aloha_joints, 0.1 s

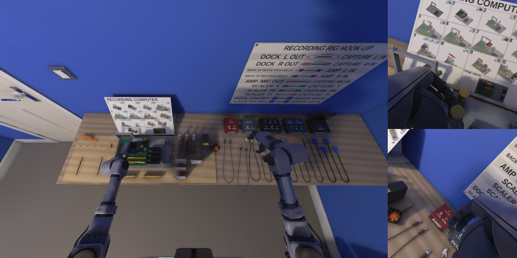R joints -7 27 123 29 -75 0, 432 -330 246, 0 0 -100, 96 26 0, 62, tips 15 8 124, 24 85 125, 5 85 125, -11 40 66, -27 38 59. L joints -9 23 89 43 -33 37, 463 353 90, 29 -63 -72, -84 -53 13, 9, tips 15 -29 124, 22 -62 125, 5 -45 63, -12 -43 56, -28 -40 51. Torso joints 776. Base. Head 0 66. Camera 220 0 926, 41 0 -91, 0 -100 0
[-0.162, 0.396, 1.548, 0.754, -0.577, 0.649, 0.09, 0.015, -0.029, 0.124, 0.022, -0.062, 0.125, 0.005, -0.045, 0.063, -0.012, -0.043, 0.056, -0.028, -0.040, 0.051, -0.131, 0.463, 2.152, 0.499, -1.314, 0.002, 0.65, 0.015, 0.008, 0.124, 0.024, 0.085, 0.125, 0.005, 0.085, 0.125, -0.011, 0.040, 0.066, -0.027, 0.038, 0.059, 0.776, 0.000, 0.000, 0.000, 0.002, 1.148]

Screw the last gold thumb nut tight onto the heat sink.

[-0.156, 0.391, 1.528, 0.767, -0.568, 0.629, 0.00, 0.020, -0.054, 0.115, 0.020, -0.039, 0.115, 0.005, -0.045, 0.063, -0.012, -0.043, 0.056, -0.027, -0.040, 0.051, -0.131, 0.463, 2.152, 0.499, -1.314, 0.002, 0.64, 0.015, 0.008, 0.124, 0.024, 0.085, 0.125, 0.005, 0.085, 0.125, -0.011, 0.040, 0.066, -0.027, 0.038, 0.059, 0.776, 0.000, 0.000, 0.000, 0.002, 1.148]
